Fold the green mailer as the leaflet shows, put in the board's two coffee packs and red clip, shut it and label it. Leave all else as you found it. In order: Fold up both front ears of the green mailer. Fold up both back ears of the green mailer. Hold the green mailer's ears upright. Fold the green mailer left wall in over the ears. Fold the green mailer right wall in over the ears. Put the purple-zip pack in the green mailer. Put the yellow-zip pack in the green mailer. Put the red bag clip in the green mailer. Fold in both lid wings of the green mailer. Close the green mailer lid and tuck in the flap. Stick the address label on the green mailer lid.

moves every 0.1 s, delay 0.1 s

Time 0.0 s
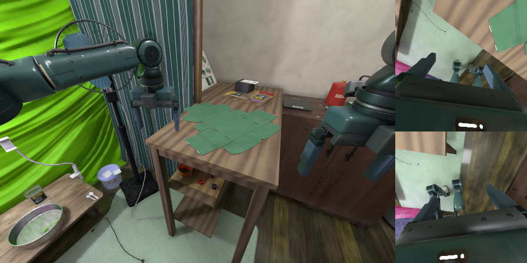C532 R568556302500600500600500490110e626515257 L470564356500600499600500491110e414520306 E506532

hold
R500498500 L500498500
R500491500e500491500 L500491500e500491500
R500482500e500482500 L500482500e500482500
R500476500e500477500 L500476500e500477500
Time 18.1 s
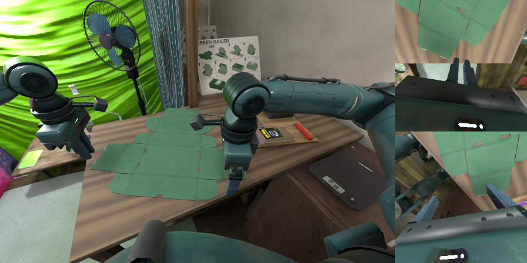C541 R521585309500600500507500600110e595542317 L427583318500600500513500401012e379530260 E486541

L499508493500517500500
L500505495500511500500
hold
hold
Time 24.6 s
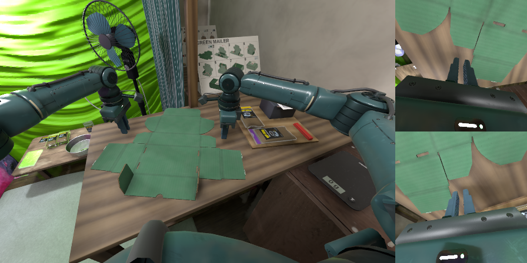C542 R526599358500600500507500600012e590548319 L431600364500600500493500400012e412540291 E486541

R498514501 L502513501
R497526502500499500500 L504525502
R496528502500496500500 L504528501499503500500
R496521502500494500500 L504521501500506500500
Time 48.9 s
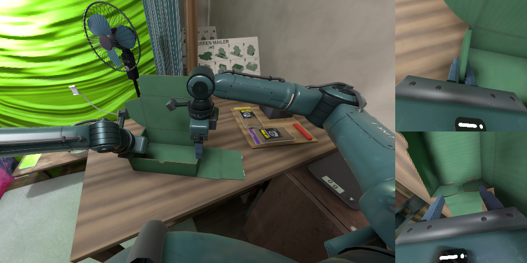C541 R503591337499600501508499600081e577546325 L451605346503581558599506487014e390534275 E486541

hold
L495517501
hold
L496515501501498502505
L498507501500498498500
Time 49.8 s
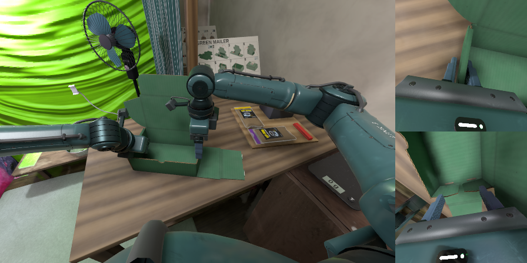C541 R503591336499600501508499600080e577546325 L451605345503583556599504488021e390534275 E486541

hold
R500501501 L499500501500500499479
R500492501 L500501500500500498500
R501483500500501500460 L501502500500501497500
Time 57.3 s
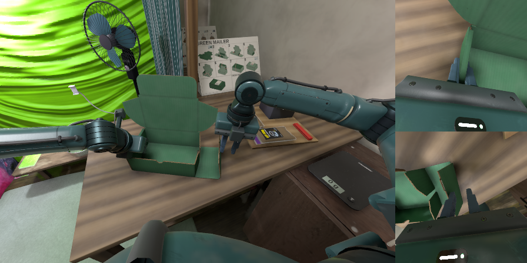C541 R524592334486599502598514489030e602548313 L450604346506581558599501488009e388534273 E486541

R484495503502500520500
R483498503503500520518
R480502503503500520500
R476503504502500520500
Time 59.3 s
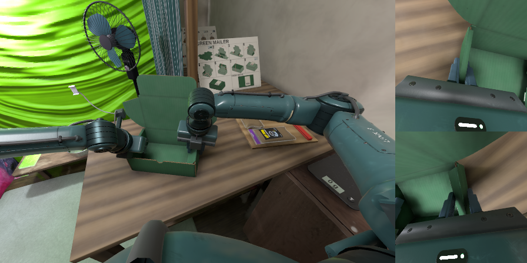C541 R499600339493597522599509489028e578551324 L450605346506581558599501488009e388534274 E486541

R506508510516502491490e489494504
R507508511518501495490
R507510511519500496490
R507513511518501495491
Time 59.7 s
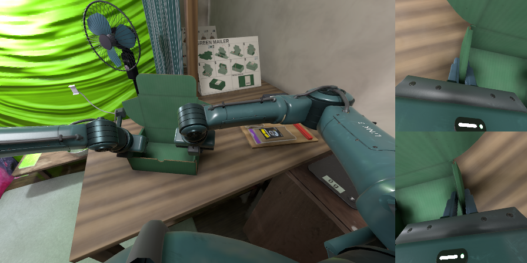C541 R501600342504589545599501489015e573548326 L450604346505582558599501489009e389534274 E486541

R506513508511501494493
R505513505504501493494
R505515504501502493495
R505517504500502493495
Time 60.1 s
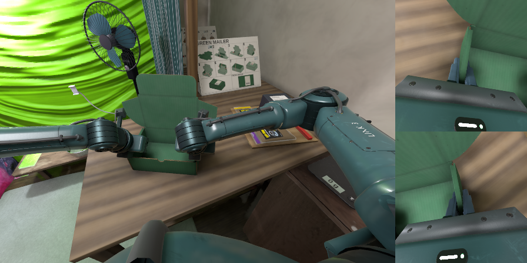C541 R502601343508582557599497490010e571548327 L450604346505582558599501489009e389534274 E486541

R505518504499502493495
hold
R505522503
R506525503498503493510
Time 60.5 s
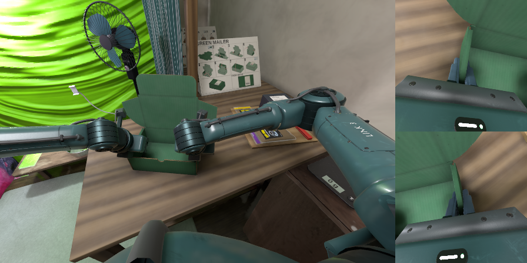C541 R502602344509581558599496490011e570548327 L450604347505582558599501489009e389534275 E486541

R506525503497502492504
R505516504499502493500
hold
hold
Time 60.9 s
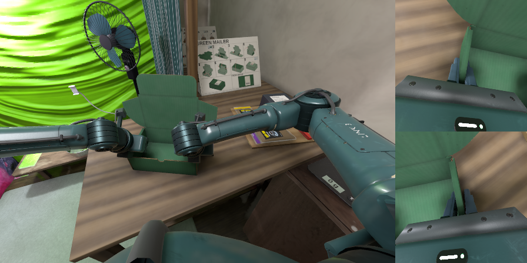C541 R502604343514582555599490490017e568550327 L450604346505582558599501489009e389534275 E486541

hold
R504513505502502498505
R502506505502502502500
R500498506503502506500
R500497506
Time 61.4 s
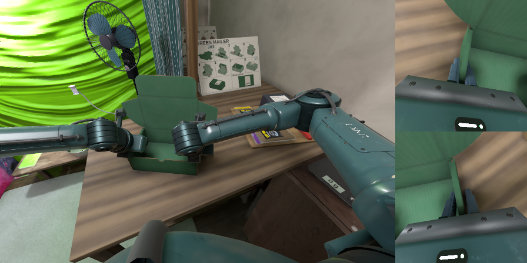C541 R503604343512583554599492490021e569550327 L451604346506582558599501489009e389534274 E486541

hold
hold
hold
hold
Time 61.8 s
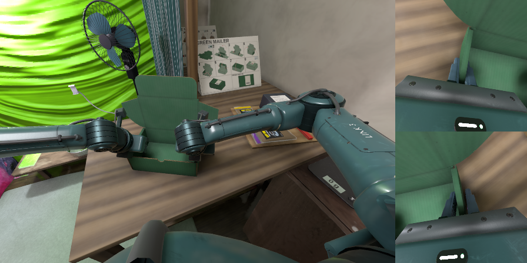C541 R502603344510582557599496488021e570549326 L451604346507582558599501488009e389534274 E486541

hold
R500501500
R500502500
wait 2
R499482489496500502500e502490500 L500505500499500500511
R499462478491499504540e506481500 L499498498498498500517
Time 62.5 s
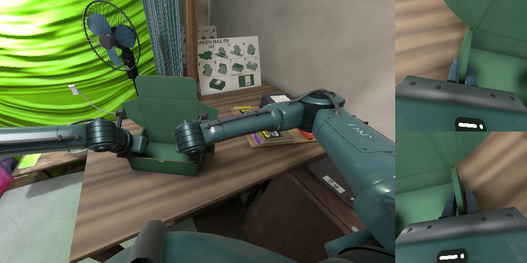C541 R503603344510582557599496488021e570550326 L451604346506581558599501488009e389534274 E486541

R505453473489496503540e514473499 L498479491495498500500
R515457473487494500540 L497460483492500501500
R524461476487491498540 L490452481489505502500
R530469481487488497540e536473486 L483458483487509502500
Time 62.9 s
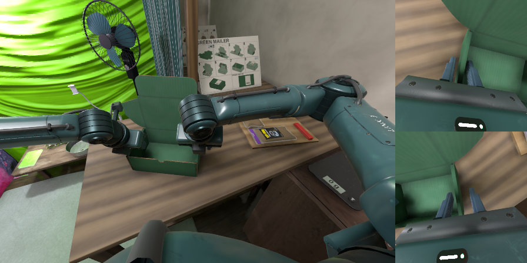C541 R505587333505590544600498494042e576541325 L450596342505585552599500490026e388528271 E486541

R531479491489485496540 L477466489487512502500
R530487501492483496532 L475473493488515501500
R529495509494482497500 L477479497490517500500
R527499513495482497500 L481482501493518499500
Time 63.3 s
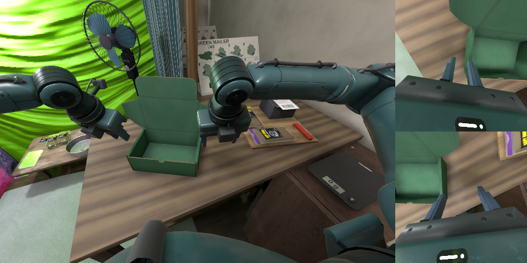C541 R518577329501595531599494515078e591534319 L441581336510593534596499473026e384521264 E486541

R526501515496481497500 L486486504496519499500
R525502516497481497500 L488489506498519499500
R525502516497481497500 L491491508499519498500e501501502
R525502516497481497500 L492492509500519498500
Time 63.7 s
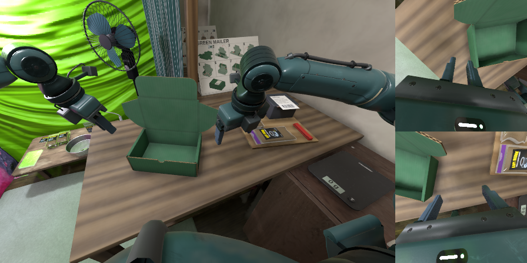C541 R529577335498597525590491542092e604536311 L435574338520595523586495449026e382523262 E486541

R525502516497481497500 L493493509500519497500
R525502516497481497500 L494493508500519497500
R526502516497481497500 L494492508501520497500
R526502516497481498500 L494493508501520497500
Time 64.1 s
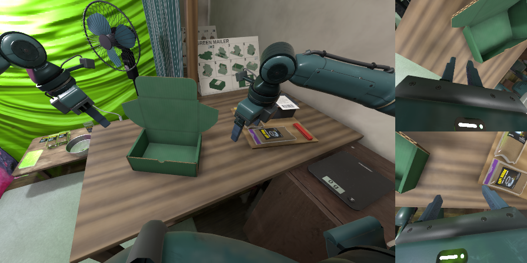C541 R539578342496598520575490565092e611537305 L432571341530594516568491427026e383524264 E486541

R526502516497481498500 L494493509501519497500
R525503516497481497500 L495493509501519497500
R525504515497481497500 L494493509501519497500
R526504516497481497500 L495493509501519497500
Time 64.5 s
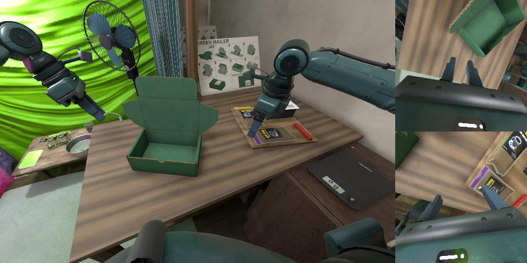C541 R550578349494599514554491584092e615539301 L429568345538592508544489411026e386526269 E486541

R526505516497481497500 L497494511502519497500
R526506516497482497500 L500494513503518496500e519499519
R527507516497481497500e501498499 L504496516504518495500e523500521
R527507516497481497500 L508497519505517494500
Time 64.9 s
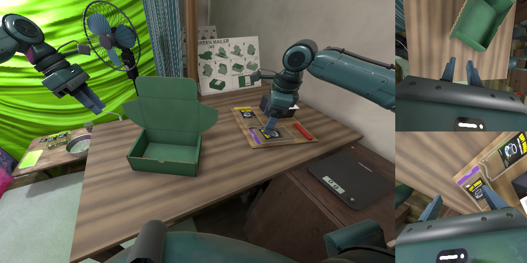C541 R561580356495600508529494596092e616539299 L428565349544590499517490402026e393527276 E486541

R526506516497481498500 L513500522506517494500
R526506516497481498500 L515500523507515494500
R526506516498481497500 L511501515505509496500
R524506515498482497500 L504500506
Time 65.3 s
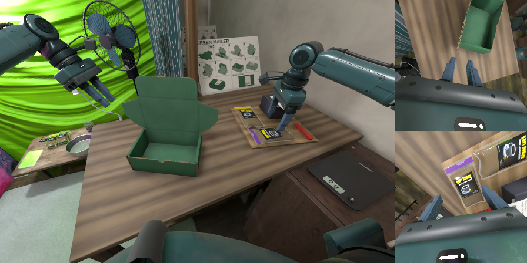C541 R573583362497600502501498600092e616539300 L433564358551586494492498400026e407528287 E486541

R515503509498489498500
hold
L500500500500500500500
R500500500501500500500
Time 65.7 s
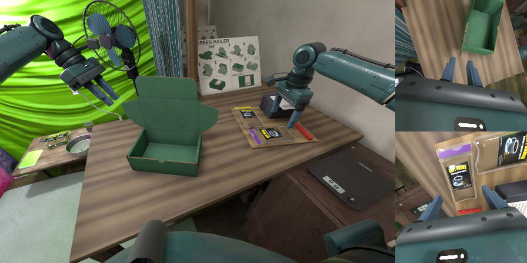C541 R580585367500600499485501599092e615539301 L434564360552585495490500401026e409529288 E486541

hold
hold
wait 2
L499500500
L499500499
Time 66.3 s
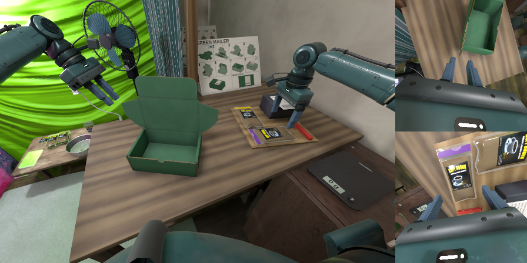C541 R580585367500600500485500599092e615539301 L434564360552585494490500401026e409529288 E486541

R499499500
hold
hold
hold
R502518500
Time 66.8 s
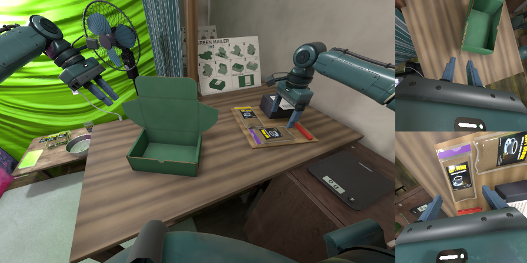C541 R579584367500600500485500599092e615539301 L434564359552585494490500401026e409529288 E486541

R503536501500499500500
R503546501
R501542500
R499532500
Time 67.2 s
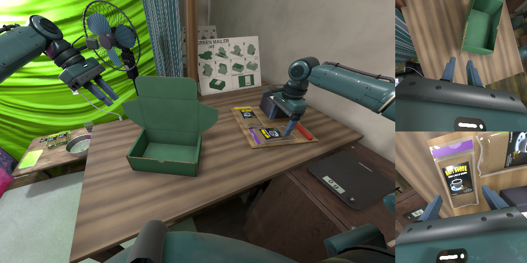C541 R580596367500600500484500599092e615543300 L434564359552585494490500401026e409529288 E486541

R500521500
R500510500
Re501497499
R500500500500500500503
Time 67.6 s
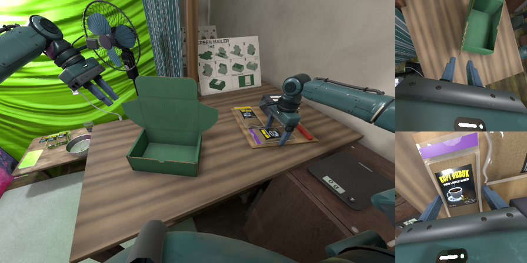C541 R580606367500600500484500599092e615546301 L434564359552585494490500401026e409529288 E486541

R500500500500500500485
hold
hold
hold
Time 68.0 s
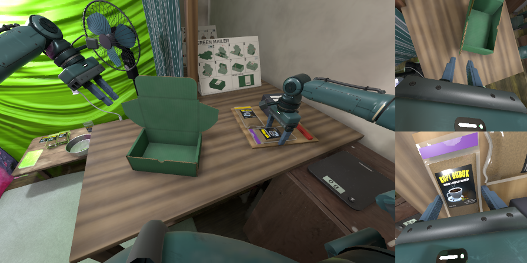C541 R580606367500600500484500599084e615544301 L434564359552585494490500401026e409529288 E486541

hold
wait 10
R500500501500500500497
R500500501500500500496
R500500500
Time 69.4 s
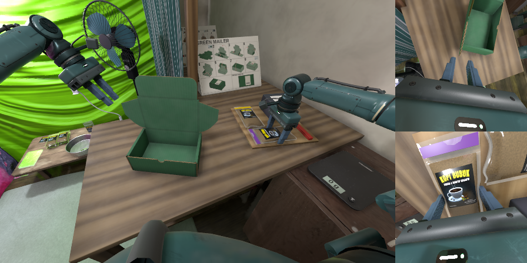C541 R580606367500600500484500599076e615545301 L434564359552585494490500401026e409529288 E486541

R500500500500500500497
hold
R500500500500500500497
hold
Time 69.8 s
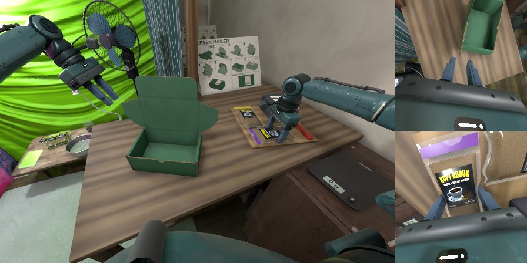C541 R580606367500600500484500599072e615545301 L434564359552585494490500401026e409529288 E486541

R500500500500500500497
hold
R500500500500500500497
R500496500
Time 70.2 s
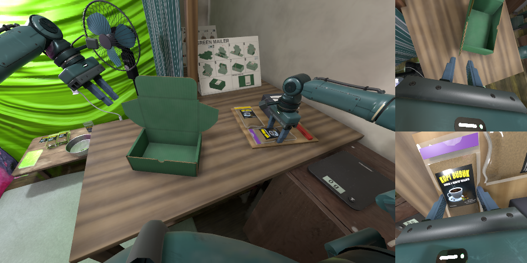C541 R580606367500600500484500599069e615545301 L434564359552585494490500401026e409529288 E486541

R500487500
R500473500500500500497
R500456500
R499446499
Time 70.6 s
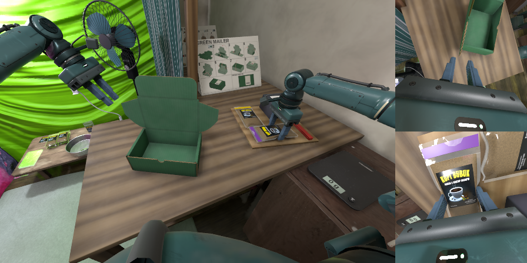C541 R580601367500600500484500599065e615543300 L434564359552585494490500401026e409529288 E486541

R496445496
R487455488500502499500
R474472475500504499500
R465488465499505500500e503494496
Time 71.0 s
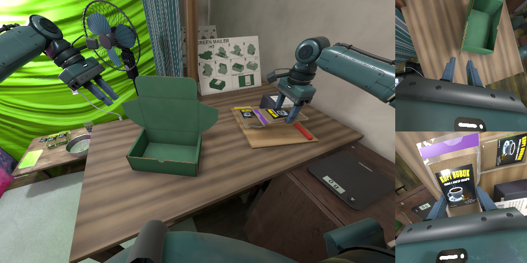C541 R578579365500600500485500599065e615538301 L434564359552585494490500401026e409529288 E486541

R462498461499505500500
R460501460500505500500
R459503460500505500500
R460503461499505501500
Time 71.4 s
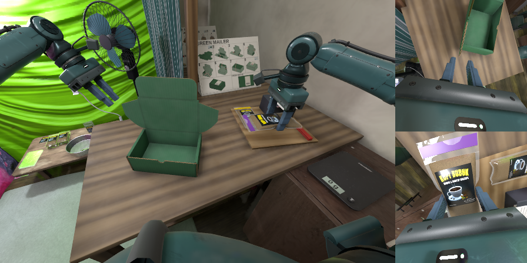C541 R562577349501600500492500600065e616538299 L434564359552585494490500401026e409529288 E486541

R460503460499505501500
R459502460499505500500e487496514
R458502461500505500500e482494518
R456503469500505501500e475495523
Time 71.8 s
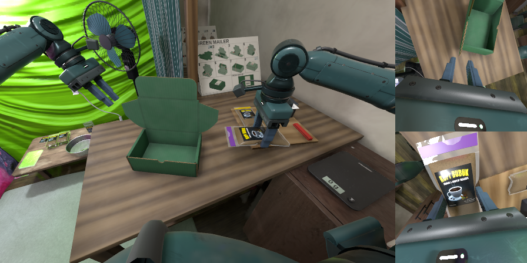C541 R545577332501600500499500600065e613537303 L434564359552585494490500401026e409529288 E486541

R451504481501505501500e464496530
R446505495502504500500e456496534
R445506507502503500500
R445506514502503500500
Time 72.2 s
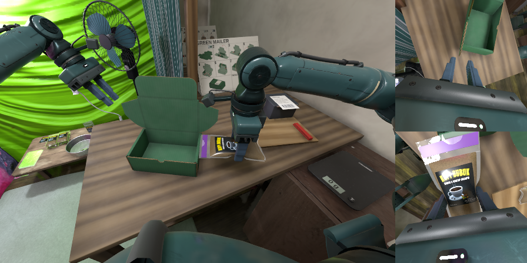C541 R525579323501600502506498600065e599535315 L434564359552585494490500401026e409529288 E486541

R447507517502502500500
R447507520503502501500
R449507523
R450508524502501500500
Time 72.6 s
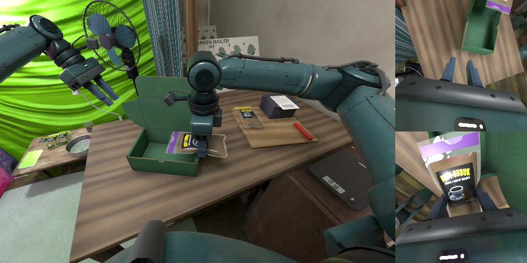C541 R502582330501600505510495599065e576535325 L434564359552585495490500401026e409529288 E486541

R450508525e449500506
R458506521e460498502
R478503512501500501500
hold
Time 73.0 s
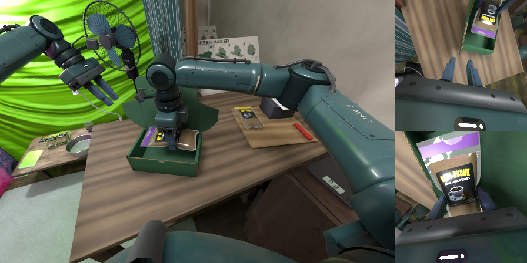C541 R482585339502600506511494599065e556535328 L434564359552585495490500401026e409529288 E486541

hold
hold
hold
L500500500
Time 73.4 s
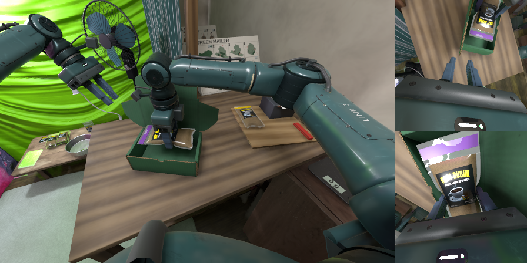C541 R480584340501600507511493599065e554535328 L434563359552585495490500401026e409528288 E486541

hold
hold
hold
hold
hold
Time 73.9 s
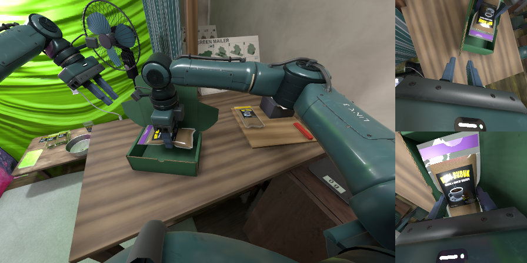C541 R480584340501600507511493599065e554535328 L434563359552585494490500401026e409529288 E486541

hold
hold
hold
hold
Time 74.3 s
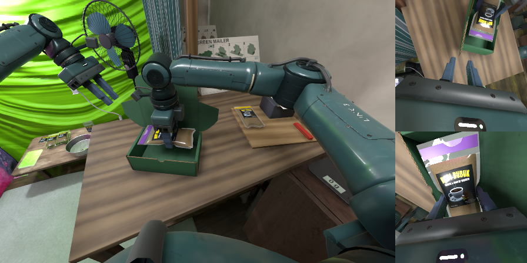C541 R480584340501600507511493599065e554535328 L434563359552585494490500401026e409528288 E486541

R500516500
R500533500
R500542500
R500540500
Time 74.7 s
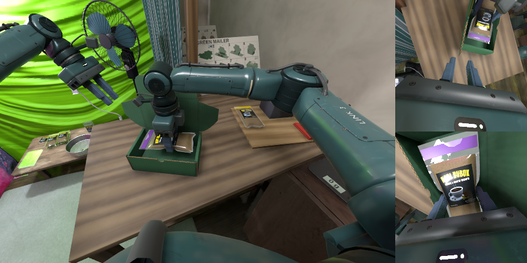C541 R480591340501600507511493599065e555538328 L434563359552585495490500401026e409529288 E486541

R500532499
R500522500
R500513500
R500508500500500500517
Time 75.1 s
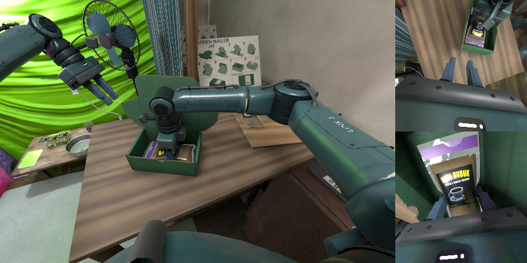C541 R480605340501600507511493599065e554545328 L434563359552585494490500401026e409528288 E486541

R500504500
hold
hold
hold
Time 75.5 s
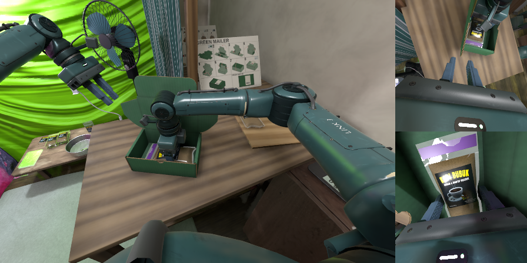C541 R480607340501600507511493599082e554547328 L434563360552585495490500401026e409529288 E486541

hold
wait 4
R500491500
R500478499e500485501
R500461499501500500500
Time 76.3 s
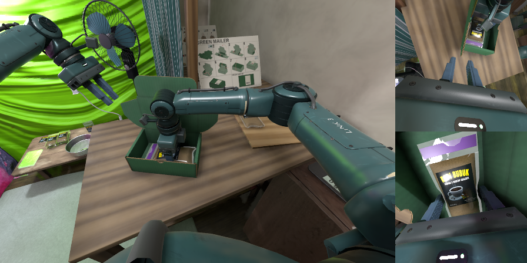C541 R480604340501600506511493599082e554546327 L434563359552585494490500401026e409528288 E486541

R502452496501500500512
R514453491
R529463485
R542476482499500500500
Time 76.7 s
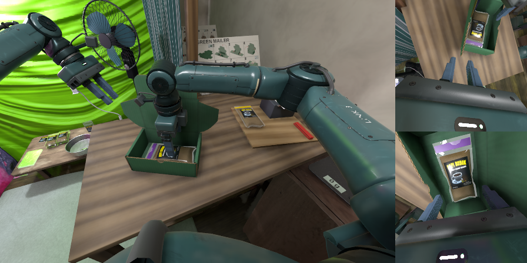C541 R484585337501600508511492599094e557536328 L434563360552585495490500401026e410528288 E486541

R548486481498501500500
R551492489498505500500e550496489
R551495500498510500500
R544497515498514500500
